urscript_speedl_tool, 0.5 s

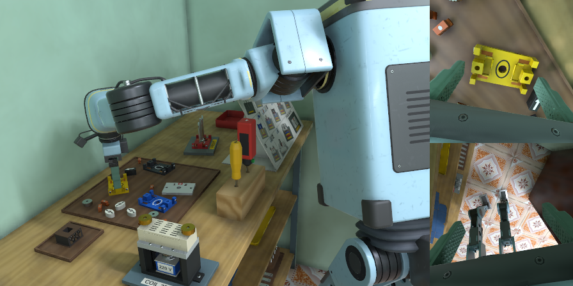R 497 271 1164, 0 100 0, 98 0 18, 110. L -319 526 1003, -1 100 0, -28 0 96, 99. Base. Camera 572, -2 39 92, 100 4 0

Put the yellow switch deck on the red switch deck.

speedl(in_tool([0.000, 0.000, 0.000, 0.00, 0.00, 0.00]), a=5) # right
rq_move(0) # right
speedl(in_tool([-0.002, 0.001, 0.039, 0.00, 0.00, 0.00]), a=5) # left
rq_move(25) # left
set_base([0.000, 0.000, 0.000])
